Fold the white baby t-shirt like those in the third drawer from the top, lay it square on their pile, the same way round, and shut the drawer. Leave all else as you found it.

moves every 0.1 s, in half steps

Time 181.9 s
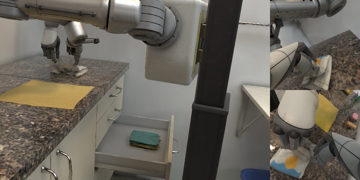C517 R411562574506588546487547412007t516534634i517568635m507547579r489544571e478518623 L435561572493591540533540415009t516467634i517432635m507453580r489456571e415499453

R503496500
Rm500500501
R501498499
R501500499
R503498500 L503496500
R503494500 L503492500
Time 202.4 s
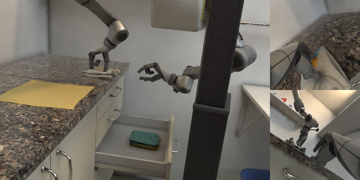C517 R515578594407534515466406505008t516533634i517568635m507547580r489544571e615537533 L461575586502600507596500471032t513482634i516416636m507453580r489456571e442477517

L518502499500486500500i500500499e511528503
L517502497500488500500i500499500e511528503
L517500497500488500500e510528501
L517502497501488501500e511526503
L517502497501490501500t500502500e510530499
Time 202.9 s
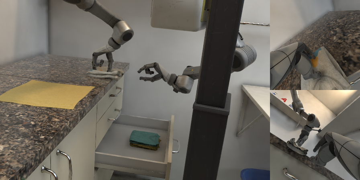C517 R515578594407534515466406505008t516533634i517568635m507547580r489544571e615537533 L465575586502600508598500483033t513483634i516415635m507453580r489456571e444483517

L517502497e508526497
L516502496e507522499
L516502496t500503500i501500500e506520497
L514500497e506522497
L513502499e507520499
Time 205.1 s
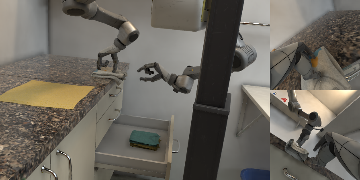C517 R515578594407534515466406505020t514526636i517577637m505547590r489544571e615537533 L471575586502600508599500485033t513483634i516415635m507453580r489456571e446494515

Rt495465498i505529499m501558546
Rt496476496i505522497m503551527
Ri503511497m500530506
Ri503509498m500515500
Rm499509499
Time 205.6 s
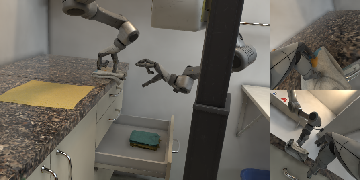C517 R516578594407534515466406505102t509490633i524610636m507607636r489544571e615537533 L471575586502600508599500485033t513483634i516415635m507453580r489456571e446494515

hold
R500500497t501504500i501498500m500495499 L500500497500500497500
R500500494t501508501i500494501m500490500 L500498497501500490500i501500500e491514483
R499502490500500503500t502510501i500491501m500488500 L499496496503500486500
R496504484501500504500i500490500m500495500e497504503 L496494496504500482500t500501501
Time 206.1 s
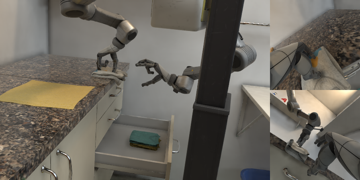C517 R515579593407533515467406505091t510497634i525606636m507603635r489544571e614537532 L471575586507599509599494485033t513483634i517415635m507453580r489456571e444495512

R493506482503500506500i500492500m500495500e499504507 L496494496506500477500
R491508480501500507500t501503500i500498500e497504508 L496494496506502475500i499500500
R490508479501500507500i500498500e494506506 L496492496506502475500t500499500
R490508479501500507500t501503500e494506506 L493492496506502475500
R490508479500500506500t500504500m500497500r500500499e493506507 L493494496507502476500
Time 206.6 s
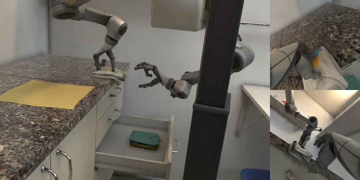C517 R513581588405528515473404504079t511503634i525598636m507598635r489544571e613538534 L470573586529595513595473483033t513484635i516415635m507453580r489456571e437497502

R489508480500500506500t500499500i500501500m500499500r500499500e494508509 L493494496507502476500
R490508482501498507500t500501500i500500499m500499500r500499500e492510509 L496496496504502476500
R490506484501498507500t500499500m500501500r500500501e486512503 L494494497506504477500
R487504487501500507500e486510503 L496496496504504479500
R487504487501500507500e489510509 L494496494504502482500
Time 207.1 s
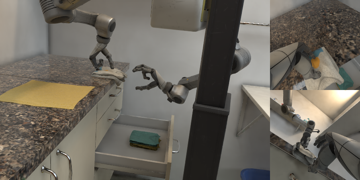C517 R509583584404522515479402504077t511504634i525597635m506597635r489543572e610541535 L469572585548586516587455479033t513483634i516415635m507453580r489456571e434501493

R487504490501500507500i500500501e489510511 L496496496503502483500
R487502493 L496498496504502484500
R487500496501500504500 L497498497504502487500
R487500496 L497498497503502489500
R486498497 L497498497501502493500i501500500
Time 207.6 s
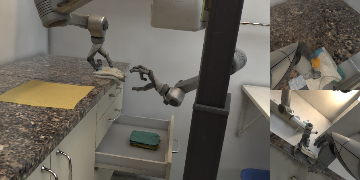C517 R506583583403517516483401503077t511504634i525597636m507597635r489543572e607543536 L469571585559579518580445476033t513483634i516415635m507453580r489456571e433504488

R484498496e500504511 L499498496501502496500
R484498496e501504516
R484500499
R484498499
R482498499
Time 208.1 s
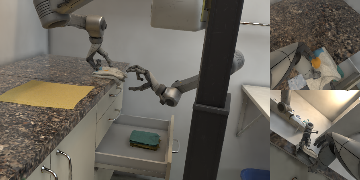C517 R501583583403517516483401503077t511504634i525597636m507597635r489543572e606544538 L468571585561577517579444475033t513483634i517416635m507453580r489456571e433504487

R480498497 Li499499501
R479498499
R480498500 Li499500500
R480498500
R479498499
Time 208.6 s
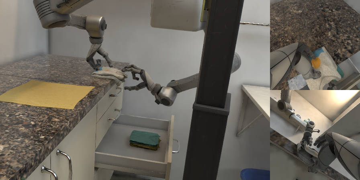C517 R495583583403517515483401503077t511504634i525597636m507597635r489543572e603546539 L468571585561577517579444475033t513483634i516416636m507453580r489456571e433504487

R477498500 Li500499500
R480500500
R483500500e492506511
R486498500
R489498500
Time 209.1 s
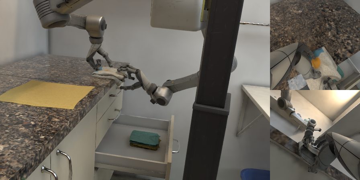C517 R490583583403517516483401503077t511504634i525597636m507597635r489543572e600548540 L468571585561577517579444475033t513483634i516416636m507453580r489456571e433504487

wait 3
Li500499499
L501498499
hold
Li500499500
Rm500499500
R500496497t501503500i500497500m500495500
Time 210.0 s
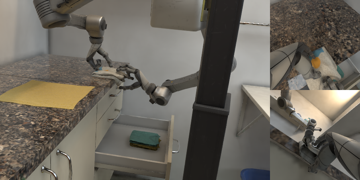C517 R489583583403517516483401503077t511504634i525597636m506597635r489543572e599548540 L468571585561577517579444475033t513483634i516415635m507453580r489456571e433504487

Li500499501
R501494499i500497500m500495500
R501494499t501503500i500497500m500495500
R501494499t501503500i500497500m500495500
Rt501504500i500497500m500495500
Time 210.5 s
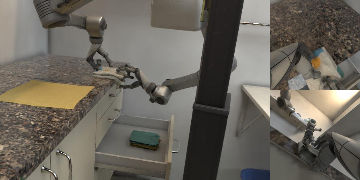C517 R489582583403517515483401503065t512509634i525592636m506589636r489543572e600548540 L468571585561577517579444475033t513483634i516415636m507453580r489456571e433504487

R500494497t501504500i500496500m500495500 Li501500500
R500494497t501504500m500495500
R500494497t501504500i500496500m500495500
R501494499t501504500i500496500m500495500 Li499500500
R501494499t501504500i500496500m500495500
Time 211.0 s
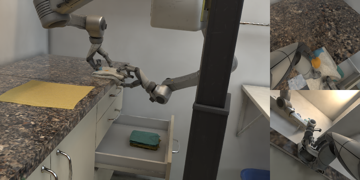C517 R489581583403517515483401503053t513515634i525587636m506581636r489543572e600548540 L468571585561577517579444475033t513483634i516415636m507453580r489456571e433504487

Rt501504500i500495500m500495500
R500496497t501504500i500495500m500495500
R500494497t501504500i500494500m500495500
R503494497t501504500i500494500m500495500
R503494497t501504500i500494500m500495500
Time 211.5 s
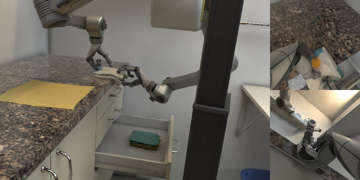C517 R489580583403517516483402503039t514521634i525578636m506573636r489543572e601547539 L468571585561577517579444475033t513483634i516416636m507453580r489456571e433504487

R501494499t501504500i500494500m500495500
R500494497t501504500i500494500m500494500
Rt501504500i500494500m500494500
Rt501504500i500494499m500494499
R501498499t501504500i500493499m500494499
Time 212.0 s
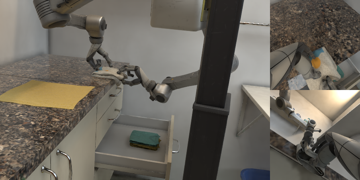C517 R489580583403517516483401503024t515526634i525569635m506565635r489543572e601547539 L468571585561577517579444475033t513483634i516416636m507453580r489456571e433504487

Rt501504500i500494500m500495500 Li500499499
Rt501505500m500495500
Rt501505500i500496500m500495500
Rt501505500i500494500m500494500
Rt501505500m500494500
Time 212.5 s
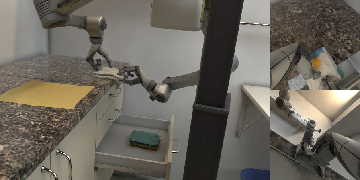C517 R489579583403517516483401503010t516533634i525561636m506558636r489543572e601547539 L468571585561577517579444475033t513483634i516415635m507453580r489456571e433504487

Rt501505500i500495500m500494499 Li500500501
Rt501505500i500494500m500493499
Rt501505500i500494499
Rt501505500i500493498m500497498
Rt501506500
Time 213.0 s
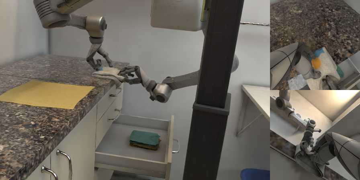C517 R489579583403517516483401503002t516537635i526554635m507556637r489543572e601547539 L469571585561577517579444475032t513483634i516416636m507453580r489456571e433504487

Rt501507500
Rt501508499 Li500499500
Rt501508498i498498500m500495498r500500499
Rt502518494i497493498m499490496r500500497 Li500498500
Rt503526489i496488495m498486492
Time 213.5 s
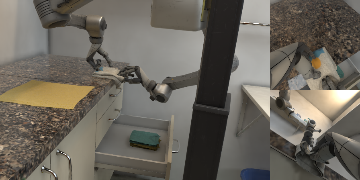C517 R489579583403517516483401503000t517540635i526555636m507556637r489543570e601547539 L469571585561577517579444475033t513483634i516416635m507453580r489456571e433504487

Rt504530488i496485494m498484492r500500497
Rt504529488r500500497
Rt503528488i494487494r500500497
Rt503528488r500500497
Rt503529488r500501497
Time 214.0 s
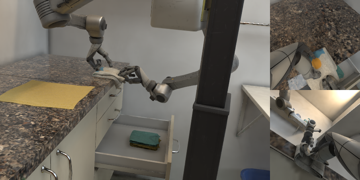C517 R489579583403517516483401502000t517541635i525554636m505554636r489544565e601547539 L469571585561577517579444475033t513483634i516416635m507453580r489456571e433504487

Rt503529488i496487495r500501497
Rt503528488r500501497
Rt503528488r500501497
Rt503528488
Rt503528488r500501498
Rt503528488r500502499
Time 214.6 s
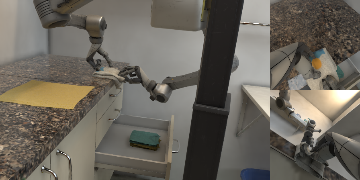C517 R489579583403517516483401502000t517542635i527554636m505554636r489546560e601547539 L469571585561577517579444475033t513483634i516415635m507453580r489456571e433504487

Rt503528488
Rt503528488
Rt503528488
Rt503528488
Rt503528488
Rt503528488
Rt503528488
Rt503528488
Rt503528488
Rt503528488
Rt503528488
Rt503528488
Rt503528488
Rt503525489i496488495m501488493r500499500
Rt499506497i499506501m502506499r500498503
Rt495475501i502532503m501527501r500497507
Rt494460500i500544501m499545500r500500508
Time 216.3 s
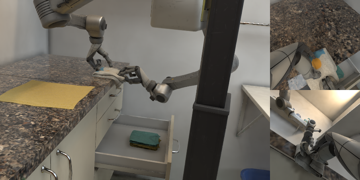C517 R489580583403517516483401503005t517540634i527562637m508562636r489545563e601547539 L468571585561577517579444475033t513483634i516415635m507453580r489456571e433504487

Rt493456499i499542498m499538500r500498507
Rt496475498i497523497m499523498r500499505
Rm499510498
hold
Rm500502500
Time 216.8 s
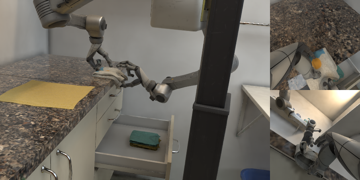C517 R489580583403517516483401503089t510498634i525603636m507604635r489543571e601547539 L468571585561577517579444475033t513483634i516415635m507453580r489456571e433504487

hold
hold
R506500497
R508502497501500504500
R513504496501500510500e496506513
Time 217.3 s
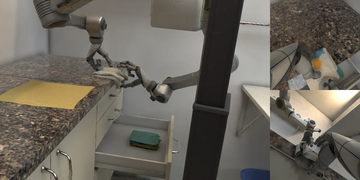C517 R490580583403516516484401502089t510498634i525603636m507604635r489543571e601547539 L468571585561577517579444475033t513483634i516415635m507453580r489456571e433504487

R516506496501500513500e496506518 Li499500500
R518508496501498513500
R520508497503498514500
R518508496503500517500
R517510494503500517500
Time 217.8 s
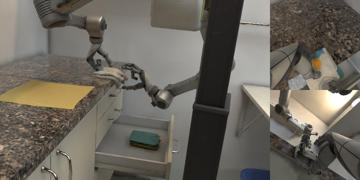C517 R495582583401503515497400501089t510498634i525603636m507604635r489543571e598549542 L468571585561577517579444475033t513483634i515415635m507453580r489456571e433504487

R517510494503500514500e483512517 Li501500500
R516508496503500514500e486512523
R516506496503500517500e480512520
R514506494503500517500
R511508494503500517500
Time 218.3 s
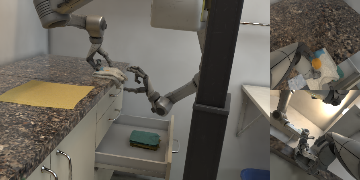C517 R499583582402488515512401499089t510498634i525603636m507604635r489543571e593552546 L468571585561577517579444475033t513483634i516416635m507453580r489456571e433504487

R510508496503500514500
R507506496503500514500 Li500499500
R506504497503500511500
R503502497501500507500
R501500499501500504500
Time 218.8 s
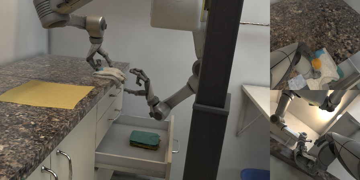C517 R501585581404477515523403497089t510498634i525603636m507604635r489543571e586555549 L468571585561577517579444475033t513483634i516415635m507453580r489456571e433504487

hold
hold
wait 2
Ri500501500
Rt500498500i500504500m500502500r500499506
Rt499495500i500506500m500505500r499502529 Li499499500
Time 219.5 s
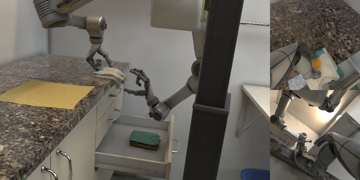C517 R501585581404476515524403496092t510497634i526606636m507605635r489542575e586555549 L468571585561577517579444475033t513483634i516415635m507453580r489456571e433504487

Rt499493499i499507499m500507500r498532555
Rt499494499i499505499m500507500r499562552
Rr500560529
Rr501537506
Rr501518498
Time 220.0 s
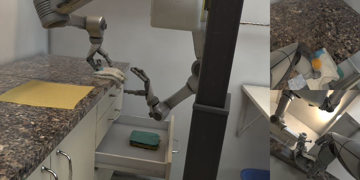C517 R501585581404476515524403496104t509490633i525612635m507612636r488606632e586555549 L468571585561577517579444475033t513483634i516415635m507453580r489456571e433504487

hold
Li501500500
Rr500502500
hold
Rt501506500i501510496m499509498r499508498
Rt501508501m499511498r498511496
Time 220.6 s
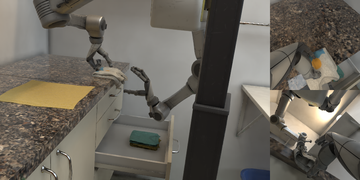C517 R501585581404476515524403496104t509493633i525617633m506617635r488618630e586555549 L468571585561577517579444475033t513483634i517416635m507453580r489456571e433504487

Rt501509501i501510496m500510498r499510496
Rt502511501i501506498m500506499r499506498
Rt502510500m500505499
Rt501508500 Li499499500
Rt501504500
Rm500501500
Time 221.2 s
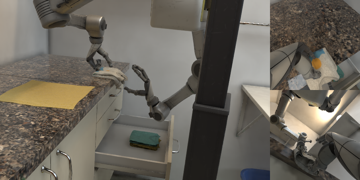C517 R501585581404476515524403496102t512508634i526624630m506628633r487626627e586555549 L468571585561577517579444475033t513483634i516415635m507453580r489456571e433504487

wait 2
Rt500499499
R500500497 Li500499500
R497500497t500500499
R494502497t500502500
R493504499t501503500
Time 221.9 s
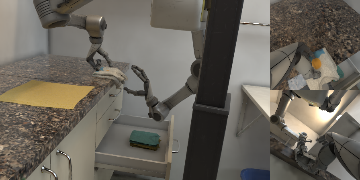C517 R500585581404476515524403496101t512509633i526624630m506628633r487626627e585555549 L468571585561577517579444475033t513483634i516415635m507453580r489456571e433504487

R490504499
R490502499 Li501500500
R490502499
R490504499
R490504499
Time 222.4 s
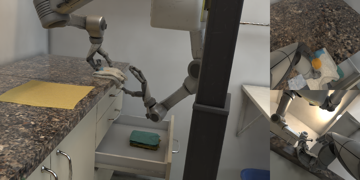C517 R497587582404476515524403496099t512511633i526624630m506628633r487626627e582556551 L468571585561577517579444475033t513483634i517416635m507453580r489456571e433504487

R490502499t500499500
R490500499
R490500499 Li499499500
R490500499
R490500499
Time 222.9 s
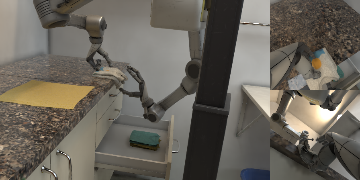C517 R494587582404476515524403496100t512510633i526624630m506628633r487626627e580557551 L468571585561577517579444475033t513483634i516415635m507453580r489456571e433504487

R490500499
R490500499
R489498500
R489498500
R490498499 Li500500501
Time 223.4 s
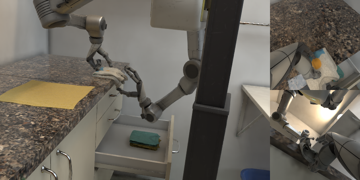C517 R491588582404476515524403496100t512510633i526624630m506628633r487626627e577558552 L468571585561577517579444475033t513483634i516415635m507453580r489456571e433504487

R490500499
R490498499
R489498500
R489498500
R489498500 Li500499499
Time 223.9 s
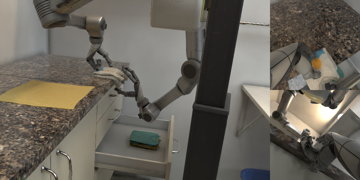C517 R488588582404476515524403496100t512510633i526624630m506628633r487626627e575558552 L468571585561577517579444475033t513483634i516416636m507453580r489456571e433504487

R490498499
R490500499
R490500499
R489498500e493502513
R489496500e496502516
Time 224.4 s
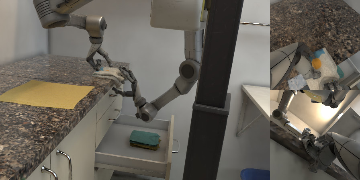C517 R484588583404476515524403496100t512510633i526624630m506628633r487626627e573558554 L468571585561577517579444475033t513483634i516415635m507453580r489456571e433504487

R490496499e496502513
R493494499e497502506
R496490499
R499488499
R500488497
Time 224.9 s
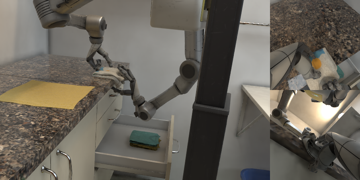C517 R483586583404476515524403496100t512510633i526624630m506628633r487626627e574558554 L468571585561577517579444475033t513483634i516415635m507453580r489456571e433504487

R503486497
R506488497
R510490496
R513494496
R511494497
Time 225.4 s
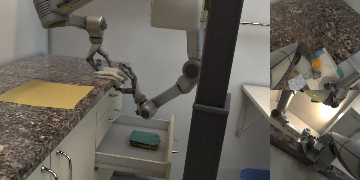C517 R484584583404476515523403496100t512510633i526624630m506628633r487626627e576558552 L468571585561577517579444475033t513483634i516415635m507453580r489456571e433504487

R510496499 Li500500501
R508498497
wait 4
Li500499499
hold
hold
hold
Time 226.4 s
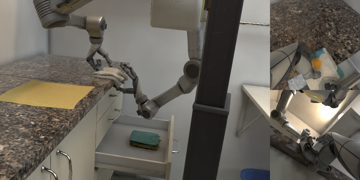C517 R486584583404476515524403496100t512510633i526624630m506628633r487626627e578557552 L468571585561577517579444475033t513483634i516415635m507453580r489456571e433504487

hold
R503498497
R508496497
R511496497
R511494497
R511494497
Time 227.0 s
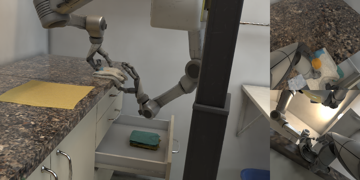C517 R488583582404476515524403496100t512510633i526624630m506628633r487626627e579557551 L468571585561577517579444475033t513483634i516415635m507453580r489456571e433504487

R511494497
R510492496500498503500
R510490496
R508490497500500500500 Li500500501
R507488499
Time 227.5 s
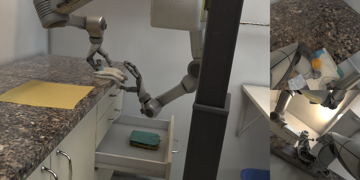C517 R490581582404476515524403497100t512510633i526624630m506628633r487626627e582556550 L468571585561577517579444475033t513483634i516415636m507453580r489456571e433504487

R508488497
R507488496
R506488497
R504488499
R504488499 Li500500499
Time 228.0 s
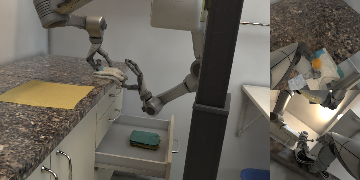C517 R491578582404476515524403497100t512510633i526624630m506628633r487626627e584555548 L468571585561577517579444475033t513483634i516416636m507453580r489456571e433504487

R504488496
R503486497 Li500499499
R503486497 Li500499500
R501488499
R501492499
